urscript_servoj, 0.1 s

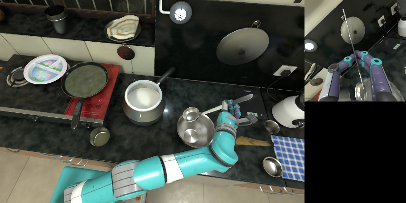R joints 69 38 58 67 57 19, 440 -518 387, 92 -33 -18, -38 -75 -55, 0, tips 0 -4 121, 10 4 122, -10 7 123. Torso joints 522. Camera 109 -258 895, 51 6 -86, 13 -99 1
servoj([1.2036, 0.6717, 1.0125, 1.1614, 0.9929, 0.3361])
rq_move(255)
set_thumb([0.000, -0.004, 0.121])
set_index([0.010, 0.004, 0.122])
set_middle([-0.010, 0.007, 0.123])
set_torso([0.522])

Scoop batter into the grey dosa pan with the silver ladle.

servoj([1.1293, 0.5011, 1.2249, 1.2830, 0.9296, 0.2644])
set_thumb([0.000, 0.023, 0.100])
set_index([0.010, -0.017, 0.109])
set_middle([-0.010, -0.019, 0.107])
